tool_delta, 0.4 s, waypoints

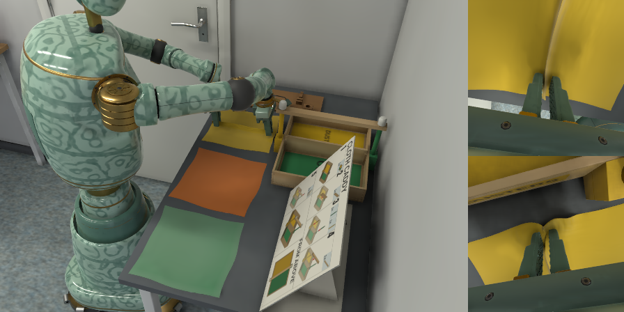R 129 956 1217, 17 98 -5, -28 0 -96, 10. L -63 957 1275, 9 100 -3, -29 0 -96, 11. Base. Camera 971, 0 66 75, 100 0 0

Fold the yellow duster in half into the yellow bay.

R502499502500501500495 L497500504500499501494 B500500500
